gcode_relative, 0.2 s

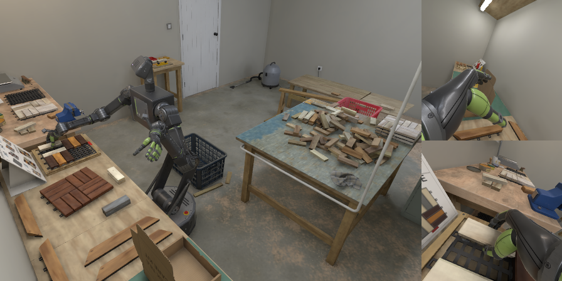R 584 -532 49, 36 -14 -92, -1 -99 14, 42, tips 15 18 124, 23 75 125, 6 75 125, -10 43 56, -22 42 51. L 391 500 414, 92 20 -34, 8 -94 -34, 96, tips 15 12 123, 21 -106 124, 4 -106 125, -13 -107 122, -28 -104 102. Base. Camera 846 1437 1126, -58 -61 -54, -73 68 1

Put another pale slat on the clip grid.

T1 G91 G1 X0.2 Y1.1 Z-2.8 A0.2 B1.9 C-0.5 S26.7
